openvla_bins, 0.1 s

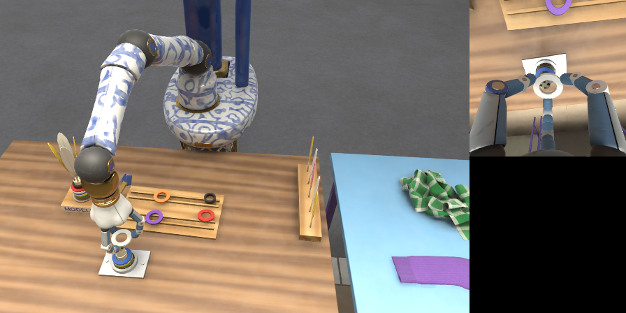R -282 199 913, 0 72 69, 73 47 -49, 46, tips 0 -30 147, 27 16 147, -26 15 147. Base. Camera 885, 1 -72 -69

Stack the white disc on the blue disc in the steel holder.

126 132 129 128 128 128 55 128 128 128 128 128 128 128 128 128 128 128 128
